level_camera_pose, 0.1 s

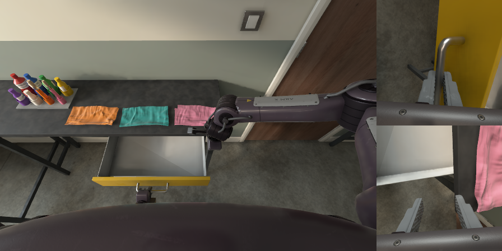R 97 641 335, 0 95 31, -1 -31 95, 50. L -178 805 153, 0 76 65, -1 -65 76, 12. Base. Head 0 57. Camera 1569, 0 84 54, 100 0 0
R524660334500595531499469595050 L455701288500576565499435576012 B500500500 E500500

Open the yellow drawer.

L455701288500576564500436576000
